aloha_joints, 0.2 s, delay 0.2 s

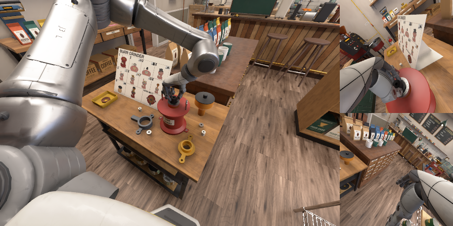R joints 16 106 31 109 -75 94 -150, 406 -389 444, 0 0 -100, 100 0 0, 104, tips 9 -10 133, 25 112 135, 7 113 135, -11 113 131. L joints 113 51 -109 101 -81 98 -28, 541 203 190, -1 -1 -100, -1 -100 1, 16, tips 16 -34 133, 26 -67 135, 6 -66 135, -11 -47 60. Torso joints 647. Base. Head 25 45. Camera 127 32 547, 64 30 -71, 42 -91 0
[1.973, 0.892, -1.904, 1.761, -1.418, 1.714, -0.492, 0.16, 0.016, -0.034, 0.133, 0.026, -0.067, 0.135, 0.006, -0.066, 0.135, -0.011, -0.047, 0.060, 0.275, 1.857, 0.538, 1.896, -1.309, 1.634, -2.613, 1.00, 0.009, -0.010, 0.133, 0.025, 0.112, 0.135, 0.007, 0.113, 0.135, -0.011, 0.113, 0.131, 0.647, 0.000, 0.000, 0.000, 0.433, 0.791]

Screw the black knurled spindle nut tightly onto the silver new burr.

[1.997, 1.098, -1.842, 2.078, -1.815, 1.408, -1.144, 0.01, 0.015, -0.060, 0.123, 0.023, -0.053, 0.130, 0.006, -0.053, 0.129, -0.011, -0.046, 0.060, 0.275, 1.863, 0.536, 1.890, -1.305, 1.631, -2.617, 1.00, 0.009, -0.010, 0.133, 0.025, 0.112, 0.135, 0.007, 0.113, 0.135, -0.011, 0.113, 0.131, 0.645, 0.000, 0.000, 0.000, 0.433, 0.791]
